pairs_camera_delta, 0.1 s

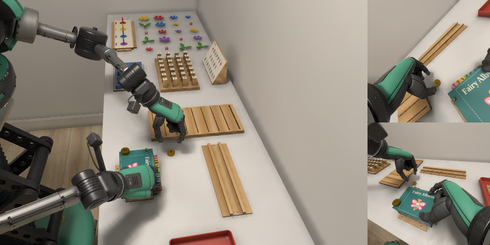R -121 138 884, -16 17 97, 97 -13 19, 38, tips 18 10 125, 16 83 125, 6 44 72, -10 41 65, -22 39 58. L -40 49 995, -3 79 61, -100 -4 0, 23, tips 15 -20 124, 15 -74 125, 6 -44 74, -10 -40 66, -21 -39 59. Base. Camera 719, 2 -78 -62

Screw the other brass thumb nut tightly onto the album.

R: position x=-1 y=+3 z=+2 rotation rx=-0.3 ry=-0.2 rz=+0.2 grip=-1 thumb thumb_x=-3 thumb_y=+0 thumb_z=+0 index index_x=-1 index_y=+0 index_z=+0 middle middle_x=+0 middle_y=+0 middle_z=+0 ring ring_x=+0 ring_y=+0 ring_z=+0 little little_x=+1 little_y=+0 little_z=-1 | L: position x=+2 y=+17 z=+14 rotation rx=+0.0 ry=-0.3 rz=-0.6 grip=+1 thumb thumb_x=+0 thumb_y=+0 thumb_z=+0 index index_x=+0 index_y=-1 index_z=+0 middle middle_x=+0 middle_y=+0 middle_z=+0 ring ring_x=+0 ring_y=+0 ring_z=+0 little little_x=+0 little_y=+0 little_z=+0 | base forward=+0 left=+0 turn_left=+0.0
